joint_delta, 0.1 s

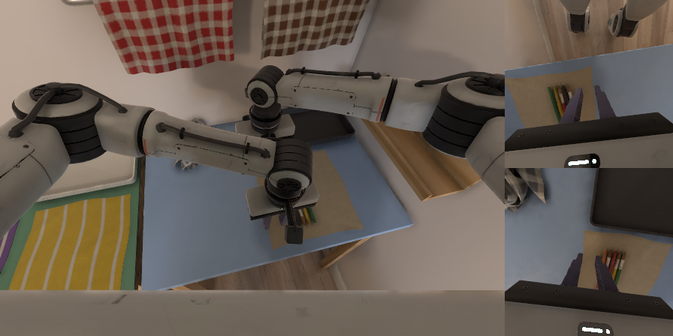R joints 78 10 -97 72 84 -79 -131, 493 -30 53, -4 -1 -100, 22 -97 0, 31. L joints 77 3 -102 99 72 -81 113, 338 -53 51, 5 1 -100, -23 97 0, 30. Torso joints 377. Base. Head 0 56. Camera 141 0 574, 56 0 -83, 0 -100 0

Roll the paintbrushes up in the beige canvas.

R491495497492493509498500 L492496494491491507498500 B500500500
